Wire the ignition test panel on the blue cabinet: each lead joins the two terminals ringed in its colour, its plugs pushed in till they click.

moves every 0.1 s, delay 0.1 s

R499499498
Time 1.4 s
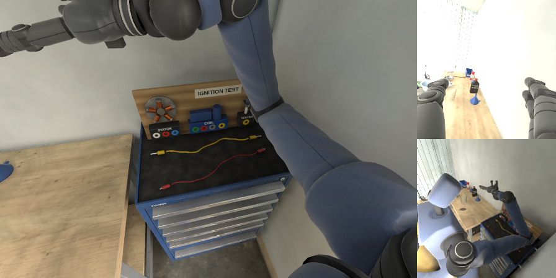C544 R421515341401507514513482598152t500408677i515590678m485590678e552588382 E487544

B500502501
B499508502
B498515504
B496523506
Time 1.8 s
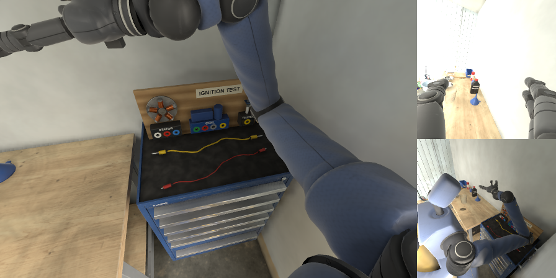C544 R421515341401507514513482598152t500408677i515590678m485590678e550588382 E487544

B495530508
B494537510
B493544512
B492550513
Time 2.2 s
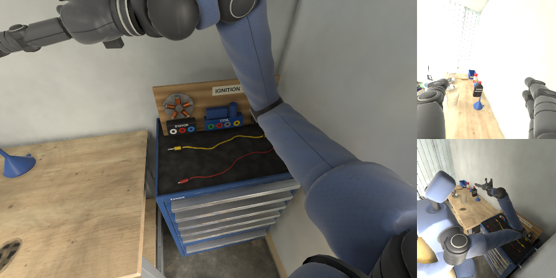C544 R420515341401507514512482598152t500408677i515590678m485590678e553588383 E487544

B491555515
B490560516
B490563517
B489567518
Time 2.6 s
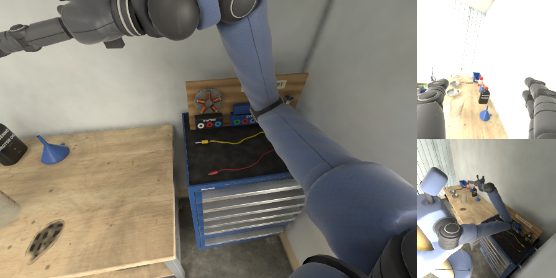C544 R421515341401507514512482598152t500408677i515590678m485590678e551588382 E487544

B489569519
B489570519
B488570519
B488570519
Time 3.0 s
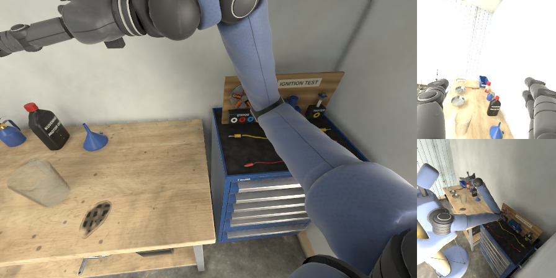C544 R421515341401507514513482598152t500408677i515590678m485590678e552588382 E487544

B489568519
B489567519
B489563517
B490560516
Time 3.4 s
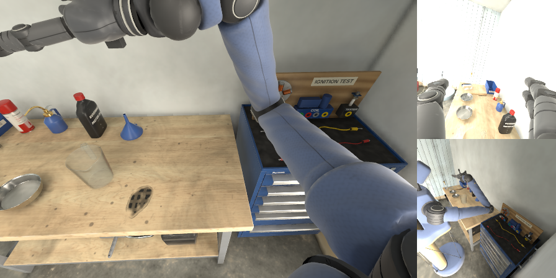C544 R421515341401507514513482598152t500408677i515590678m485590678e552588382 E487544

B491555515
B492550514
B493544512
B494538510
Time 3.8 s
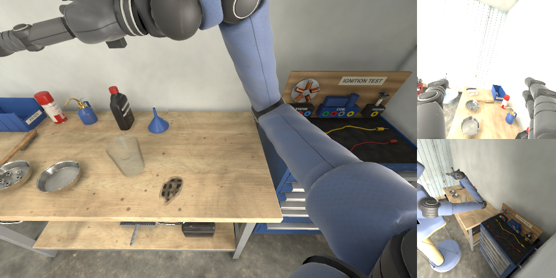C544 R422515341401507514513482598152t500408677i515590678m485590678e556589383 E487544

B496531508
B497523506
B498515504
B499508502
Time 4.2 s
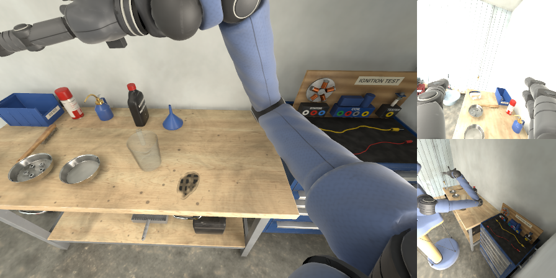C544 R422515341401507514513482598152t500408677i515590678m485590678e553589383 E487544

hold
hold
hold
hold
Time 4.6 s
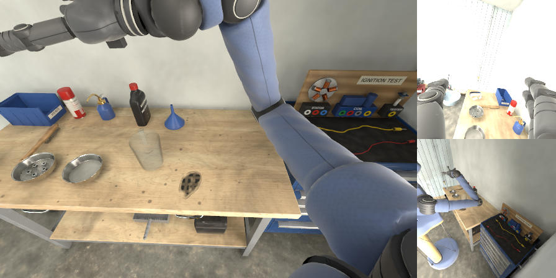C544 R422515341401507514513482598152t500408677i515590678m485590678e552589382 E487544

hold
R498499498 E491497
E467489
E433477
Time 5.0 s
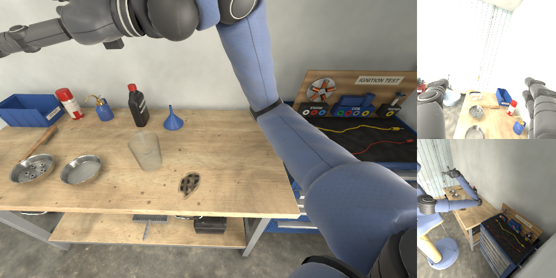C543 R417515338401507510509482598152t500408677i515590678m485590678e546589384 E485543

E400466
E377459
E368456
E375458
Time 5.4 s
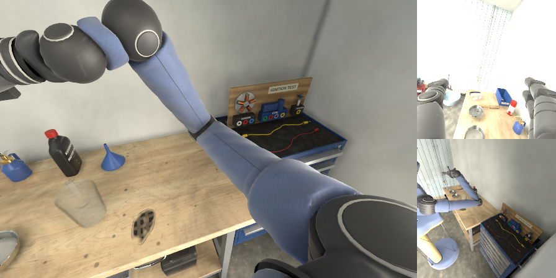C534 R377518286407507463463482591152t500408677i515590678m485590678e470592387 E458534

E398465
E433477
hold
hold
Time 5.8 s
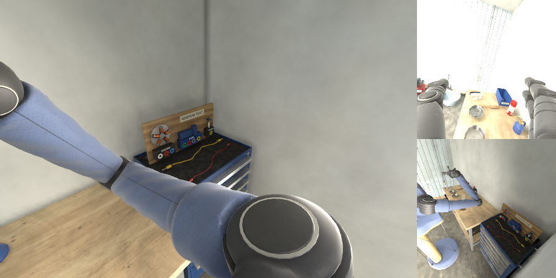C527 R364521239426507433433482572152t500408677i515590678m485590678e416595366 E437527

hold
hold
hold
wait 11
Re507500509
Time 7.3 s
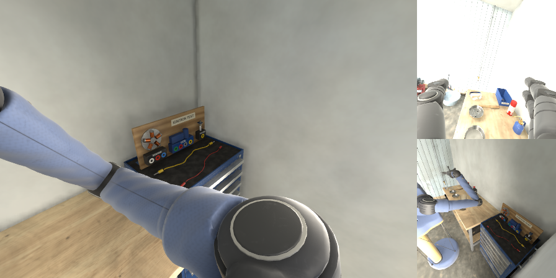C527 R364521237427507432432482571152t500408677i515590678m485590678e414595364 E436527

Re512492518
Re515488522
Re517487524
Re517487523
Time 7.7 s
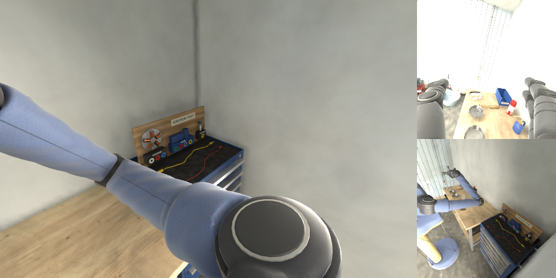C527 R364521237427507432432482571152t500408677i515590678m485590678e419588373 E436527

Re517487522
Re517487521
R500501502499499498500t500506500i500494500m500494500e520489521
R499506514498499493500t500512500i500488500m500488500
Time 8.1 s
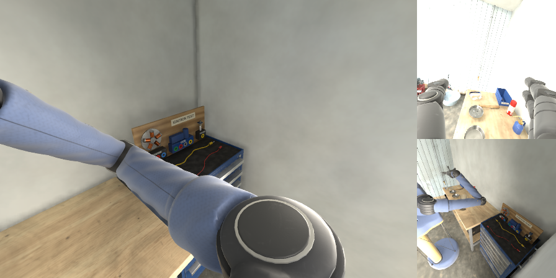C527 R364521237427507432432482571152t500408677i515590678m485590678e423581379 E436527

R498511528496499487500t500511500i500489500m500489500
R499515541493499482500t500509499i500490499m500490499
R502516552491500478500t500507499i500490499m500490499
R508514560490501477500t500506500i500489500m500489500
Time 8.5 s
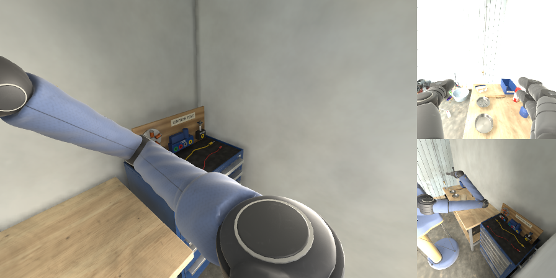C527 R364528255431519430430508571127t500423677i515573678m485573678e441582393 E436527

R513511558491502479500t500506500i500488500m500488500
R515507547493502483500t500507500i500488500m500488500
R514505536495503487500t500508500i500488500m500488500e544495523
R513504532496503489500t500508500i500488500m500488500e543493521
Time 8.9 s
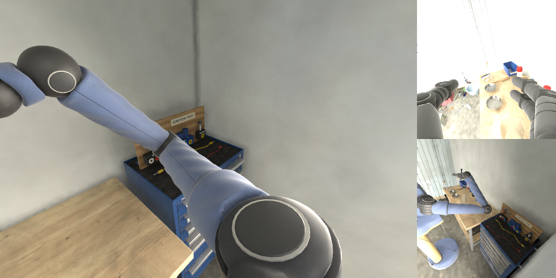C527 R369532277435528430439535571105t500432677i515559678m485559678e461582405 E436527

R519504541495505487500t500508500i500488500m500488500e551496522
R527505553494508484500t500509500i500488495m500488495
R535506560493510483500t500509500i500488490m500488490
R538507559493511483500t500510500i500487483m500487483
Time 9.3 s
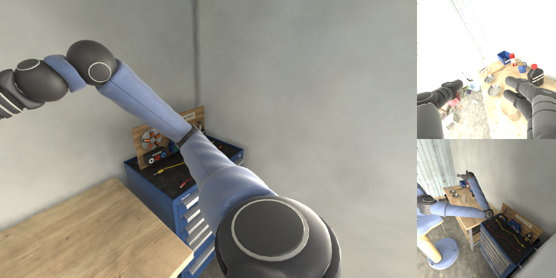C527 R378535296434535433453551572082t500441677i515545675m485545675e479580412 E436527

R538509557493514483500t500509500i500488487m500488487
R538510555493516482500t500511493i500489492m500489492
R538511553493517482500t500512489i500490498m500490498
R539513552492519482500t500512484i500494499m500494499
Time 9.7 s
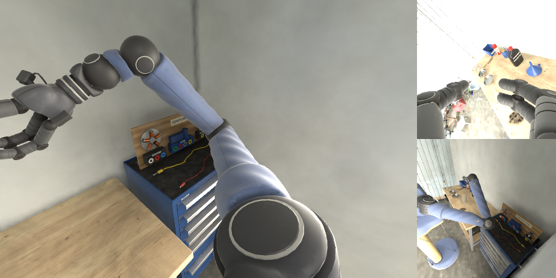C527 R396540325431547445490569571050t500456671i515529660m485529660e518574419 E436527

R539514551491521482500t500513488i500495500m500495500
R538514550491522482500t500510493i500496500m500496500
R537514548491524483500t500507498
R536514547491526483500t500505500
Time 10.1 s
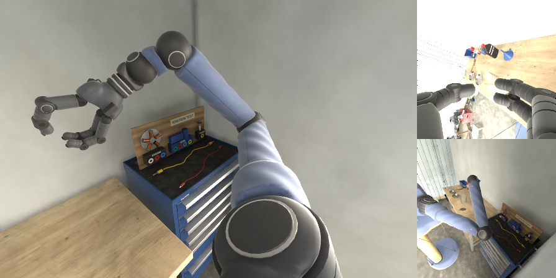C527 R412547348429558461531576556031t500470659i515523660m485523660e551565417 E436527

R536513546490527484500t500505500
R535514546490529484500t500504499
R532512540491528487500t500506497i500497498m500497498
R526509533493525490500t500501499i500499499m500499499
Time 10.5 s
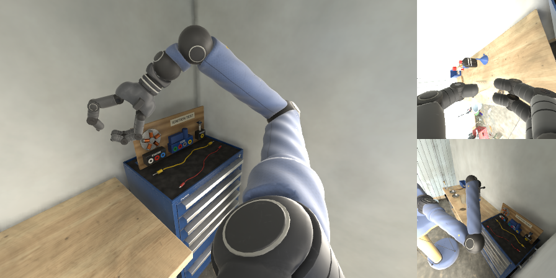C527 R427554369431569480565572524024t500475658i515522660m485522660e576551408 E436527

R523507528494522491500t500503499i500496499m500496499
R523508530494524491500t500500502i500501501m500501501
R528510537493531491500
R525507530495527493500
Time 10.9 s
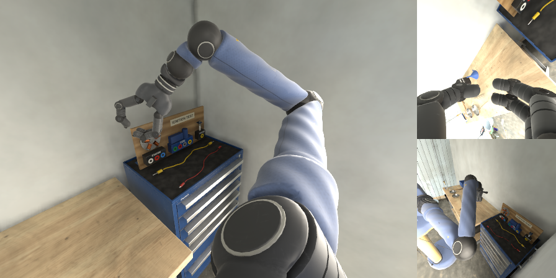C527 R437558382435576495576565494021t500477658i515520659m485520659e585544403 E436527

R513501513498514496500
R502499501
hold
hold
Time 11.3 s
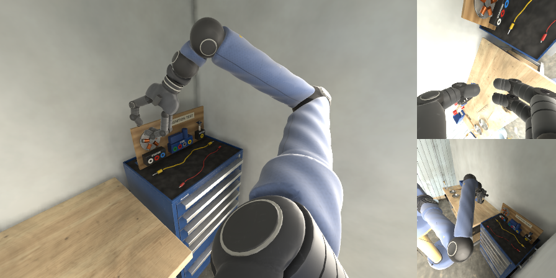C527 R442560389439579505576560477023t500476659i515522660m485522660e589540401 E436527

hold
hold
R500496496
R499496495
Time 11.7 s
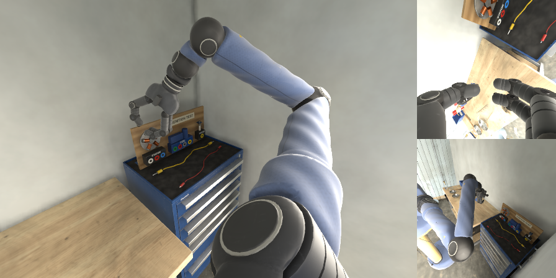C527 R442560389439579505576560477023t500476659i515522660m485522660e588540401 E436527

R498496496
hold
hold
hold
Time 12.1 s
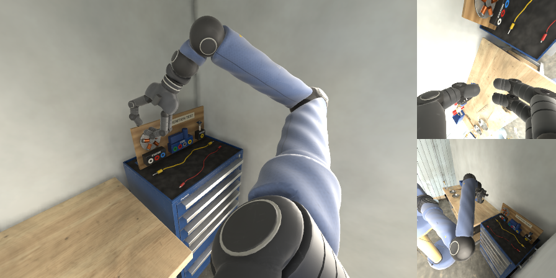C527 R442560388439579505577560477023t500476659i515522660m485522660e587541402 E436527

R513502514497516498500
R526507532495533496500
R532507538494541497500e521471482
R531508538494543499500e521464479
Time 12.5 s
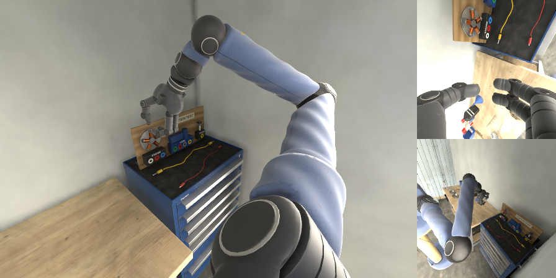C527 R451563400447582522563555445023t500476659i515522660m485522660e593533397 E436527

R529509537494544502500e519462478
R527510536494544505500e514466480
R526511537493544508500e511475484
R526513537491543510500e510479485
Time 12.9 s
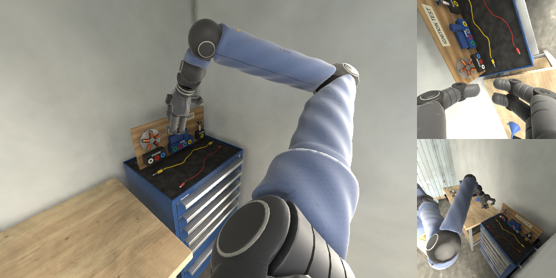C527 R462567416461583540519550416023t500476659i515522660m485522660e597521391 E436527

R526516537489541510500e511463477
R526516536489538509500e508445469
R527516537488537509500e501437466
R528518539487537510500e496456477
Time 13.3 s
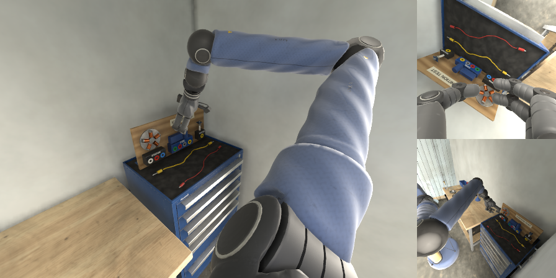C527 R473575432476586545461533414023t500476659i515522660m485522660e600504382 E436527

R531519543487536509500e492475489
R533521546487536508500e490487499
R533520547487535507500e490499508
R533520547488533507500
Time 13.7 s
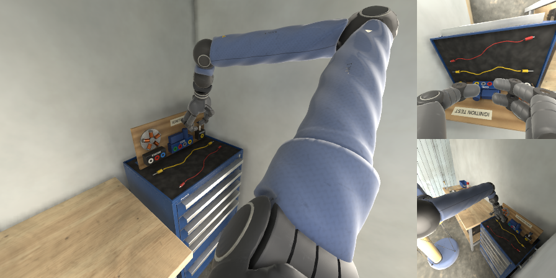C527 R488585454488593534414508449023t500476659i515522660m485522660e595490377 E436527

R533520548489532505500
R532520550489532504500
R527521550490529503500
R522523549492525501500
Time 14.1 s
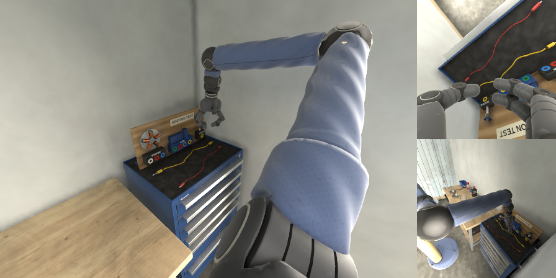C527 R500594473494597523401497488023t500476659i515522660m485522660e591496384 E436527

R516523542493520500500
R509522531495514500500
R505520523497509500500
R504519520497508499500
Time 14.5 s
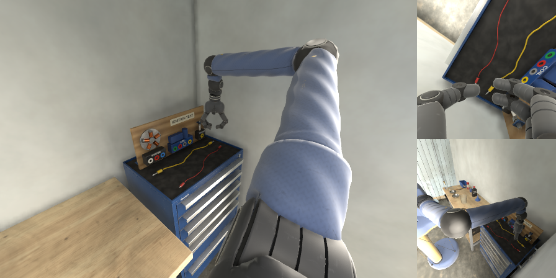C527 R506605490498599513401496515023t500476659i515522660m485522660e580505394 E436527

R504520519497508499500
R504524517497506500500
R505526514497505500500
R506526511497505500500
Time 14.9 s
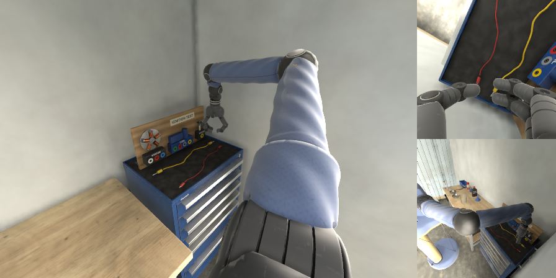C527 R508616499500600506404498527023t500476659i515522660m485522660e569514403 E436527

R506526509497504500500
R508525508497504500500e480510510
R509523505498504500500e480502508
R507514502499502500500e484499505
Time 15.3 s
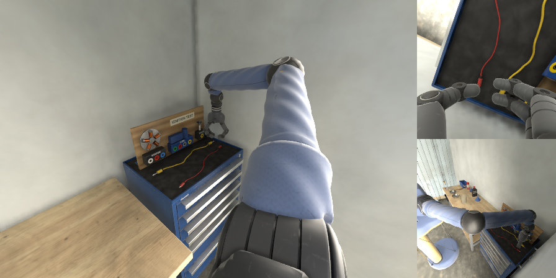C527 R511629503500600501406500533023t500476659i515522660m485522660e562517407 E436527

R503504499e489499503
R501499498e492501503
Re494503503
hold
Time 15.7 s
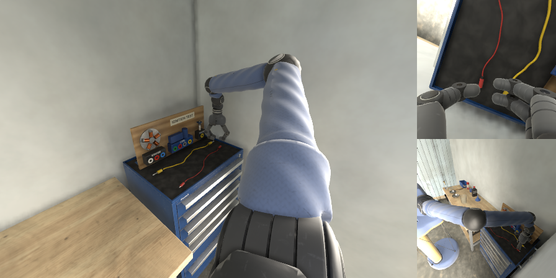C527 R512630504500600500406500533023t500476659i515522660m485522660e561515407 E436527

R501499498
hold
hold
R501498498
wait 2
R501498498
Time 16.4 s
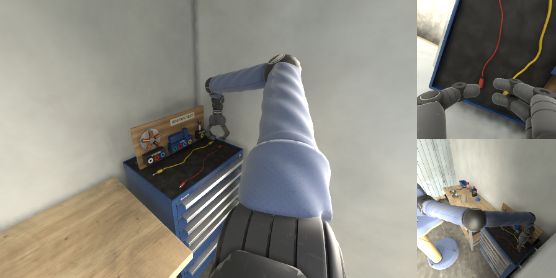C527 R512630504500600500406500533023t500476659i515522660m485522660e561515407 E436527

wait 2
R504507498500501500500
R508518499
R510527499
R509528499500501500500
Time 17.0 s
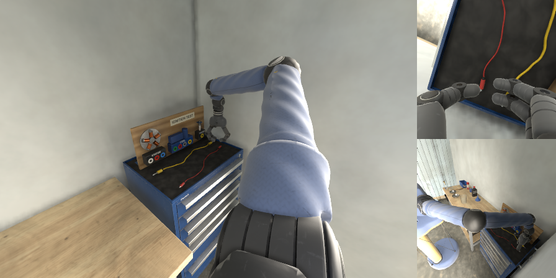C527 R514636504500600500406500534023t500476659i515522660m485522660e562520408 E436527

R506524498
R502516498
R500507498
R501502497
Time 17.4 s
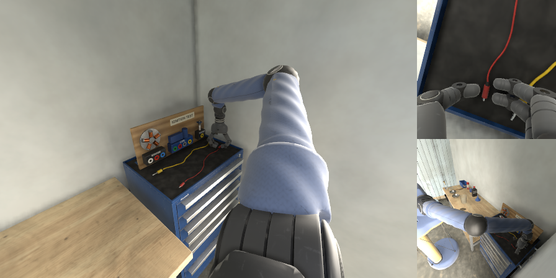C527 R516646504500600500406501535023t500476659i515522660m485522660e562525409 E436527

hold
hold
hold
R501503497t500506500i500495500m500495500
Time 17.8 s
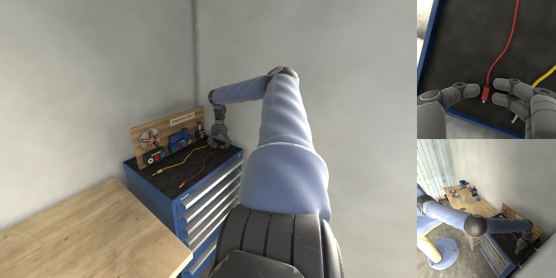C527 R516647504500600500406500535023t500476659i515522660m485522660e563525409 E436527

R501508497
R502506497i500495500m500495500
Rt500503500i500495500m500495500
Rm500495500
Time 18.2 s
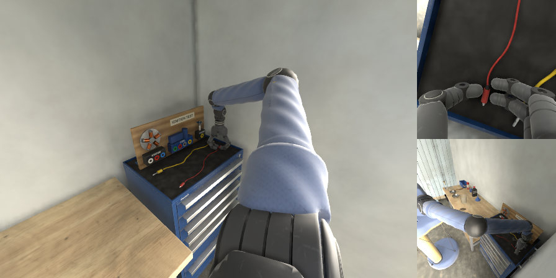C527 R516649505500600500406500535012t500482658i515517659m485517660e563526410 E436527

Rt500502500i500496500
Rt500503501i500496501m500496501
Rt500503501i500496501m500496501
Rt500498501i500496501m500501501
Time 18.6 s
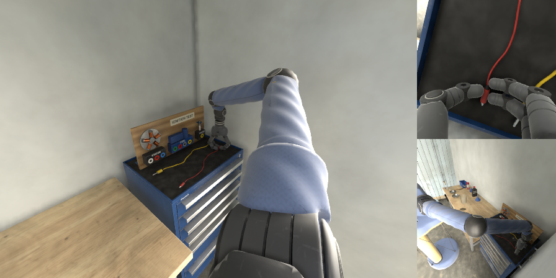C527 R516649505500600500406500535006t500484658i515512660m485512660e562526410 E436527

Rt500502499i500498499m500498499
Rt500508496i500494497m500494497
Rt500513493i500491495m500490495
R501498497t500513493m500489495
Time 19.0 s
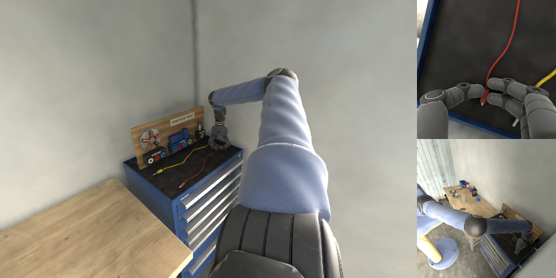C527 R516649505500600500406500535003t500485658i515511659m485511659e563526410 E436527

R502495497i500491495
R501488497i500490495
R500481497t500509496i500493497m500492496
R497473495501496500500t500508496
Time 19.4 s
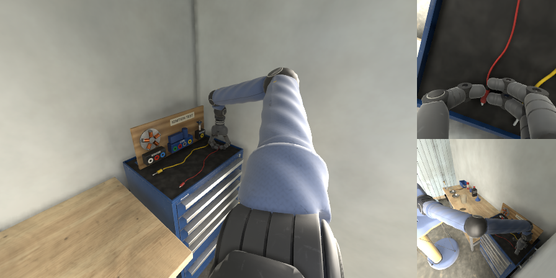C527 R516646504500600500406500535002t500487658i515511659m485511660e563524408 E436527

R493470493500490500500
R484474488500484500500
R473481482500480500500
R469488479500477500500t500509495i500492496m500491496
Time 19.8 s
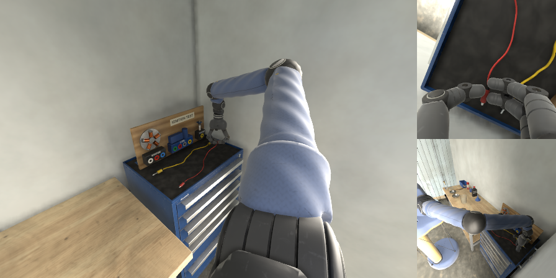C527 R511636501500600501402500517002t500486658i515511660m485511660e562516407 E436527

R469493478499475500500t500510494i500491495m500490495
R472497476499474500500t500509495i500492496m500491496e485487500
R473497475500474500500t500511494i500491495m500490495e488487499
R474497474500474500500t500512493i500490495m500489494e489489499
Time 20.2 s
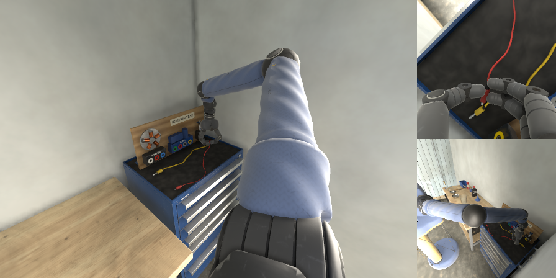C527 R499634493500600500401501485002t500486658i515511660m485511660e558510406 E436527

R474498473500474501500e488489499
R474499474499474501500e487490499
R474498474499474500500t500512493
R471499474500475500500m500488494
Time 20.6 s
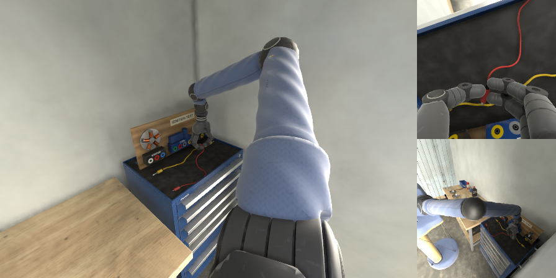C527 R486634481500600500418500443002t500487658i515510660m485511660e553501404 E436527

R469499477500476501500
R469499486500479501500
R470498497500483500500
R477499504499490500500m500490494
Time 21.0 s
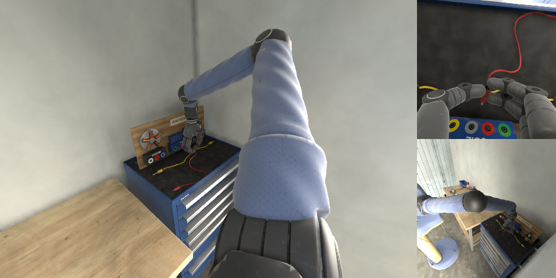C527 R472634474500600501442501419002t500487658i515510660m485511660e543497404 E436527

R484499508500495501500t500509495i500492496m500492495
R493498506t500510495m500491495
R498497502t500509495
hold
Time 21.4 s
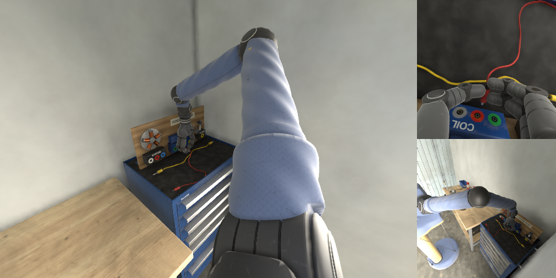C527 R467634477500600500448500415002t500486658i515510660m485511660e538497405 E436527

hold
R496499504500499500500t500511494i500491495m500490495
R492501509500497500500t500514492i500488494m500488493
R491502510500497500500t500514491i500488493m500487493
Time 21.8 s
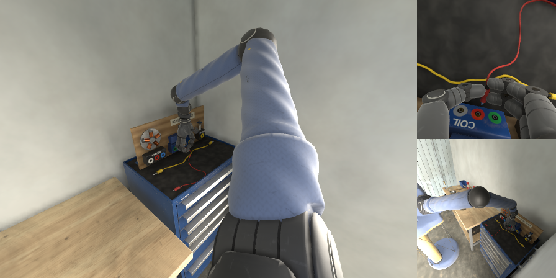C527 R466634478500600500448500415002t500486658i515510660m485511660e536497405 E436527

R492501509500497500500
R494500506t500514491
R496498503
R496497502
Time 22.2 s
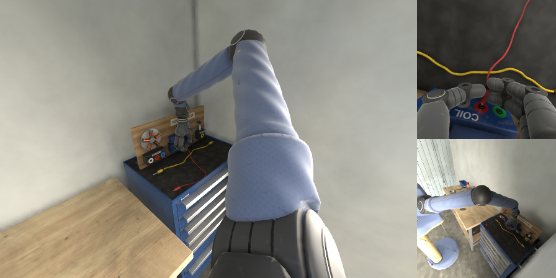C527 R462636483500600500452500412001t500487658i515510660m485511660e529498406 E436527

R496497502
R495498503
R493497505t500516489i500487492m500485491
R491497506t500518488i500485491m500484490
